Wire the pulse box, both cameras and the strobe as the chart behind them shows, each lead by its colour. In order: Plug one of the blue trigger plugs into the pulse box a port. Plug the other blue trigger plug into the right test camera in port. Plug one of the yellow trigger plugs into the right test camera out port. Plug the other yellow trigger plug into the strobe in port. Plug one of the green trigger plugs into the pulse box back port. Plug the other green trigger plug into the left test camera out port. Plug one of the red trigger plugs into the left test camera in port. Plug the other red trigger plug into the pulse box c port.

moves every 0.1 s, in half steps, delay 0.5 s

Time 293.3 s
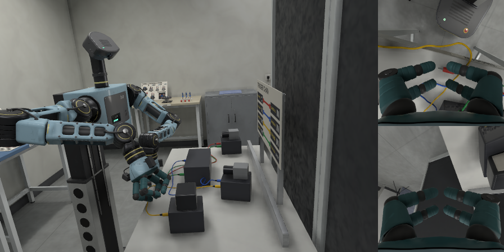C515 R472601412545582464550510586008t519488609i519512609m481512609r481488609e375538415 L450639508500600498489502599016t519516609i519484610m481484609r481516609e468586583

L510498516502588499500e520466504
L511498513502588499500
L510498511500588500500
L510500511500588500500
L512500511500588500500
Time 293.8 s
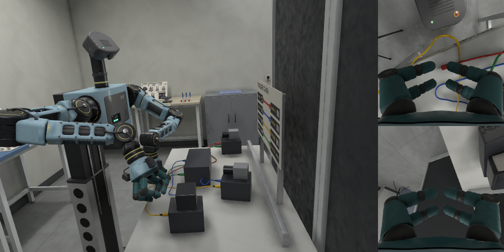C515 R472601412545582464550510586008t519488609i519512609m481512609r481488609e375538415 L451639511500600499553500585016t519516609i519484610m481484609r481516609e472580585

L513500508502588499500
L513500506504584499500
L512502504504576499500
L508508506504558501500
L506514506504536501500
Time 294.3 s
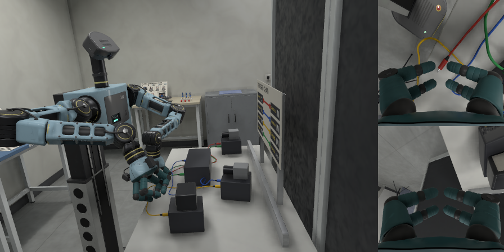C515 R472601412545582464550510586008t519488609i519512609m481512609r481488609e375538415 L453639513500600499594500534016t519516609i519484610m481484609r481516609e476574586

L503516508504518499500
L499510504
hold
hold
L499498503500500500500
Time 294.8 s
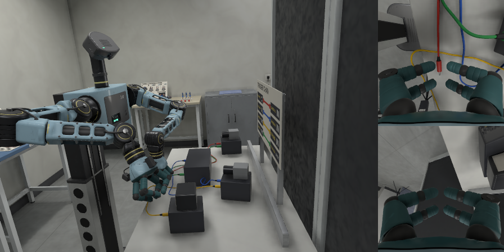C515 R472601412545582464550510586008t519488609i519512609m481512609r481488609e375538415 L456640514501600502598500479016t519516609i519484610m481484609r481516609e477569585

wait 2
L496510514500488500500
L492524528500474500500
L493534530500472500500
L495536523
L498532511
L497526505
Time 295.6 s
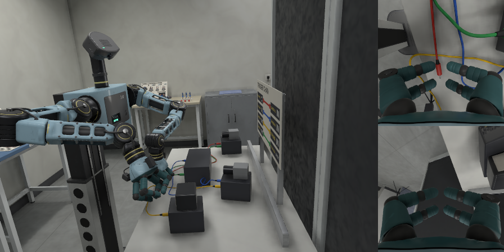C515 R472601412545582464550510586008t519488609i519512609m481512609r481488609e375538415 L456642515501600503597500474016t519516609i519484610m481484609r481516609e477569585

L498516501
L498508501500500500500
hold
Lm500499500
hold
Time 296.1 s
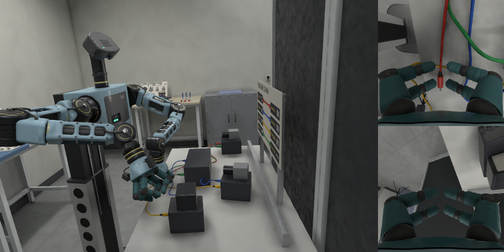C515 R472600412545582464550510586008t519488609i519512609m481512609r481488609e375538415 L456648519501600503599500488016t519516609i519484610m481484609r481516609e476573588

Lt500498500i500503499m500502500r500498500
Lt500495500i500505499m500504500r500495500
Li500505500m500504501
Lt500495500i500505500m500504501r500496501
Lt500495500i500505500m500499501r500501501
Lt500495500i500505500r500501500
Lt500495500i500505500
